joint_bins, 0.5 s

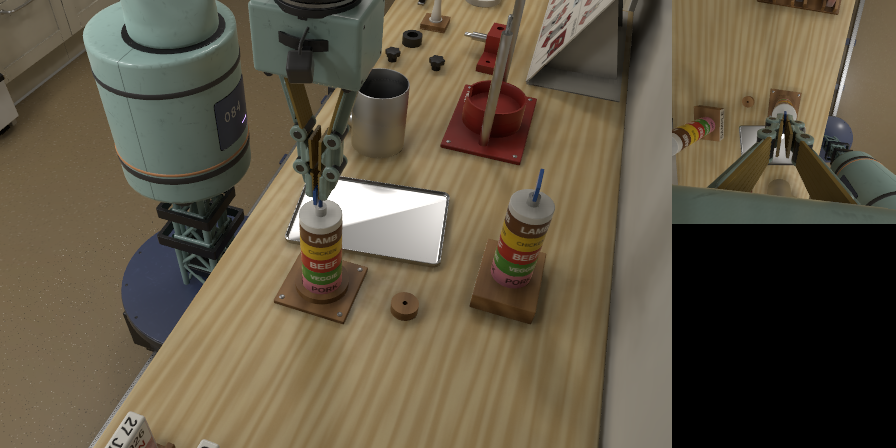R joints 41 22 122 0 36 50, 482 -388 216, 0 0 -100, -100 1 0, 3. Torso joints 154. Camera 702 -941 734, -24 66 -71, 94 34 1

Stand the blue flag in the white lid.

128 131 130 128 123 128 0 128
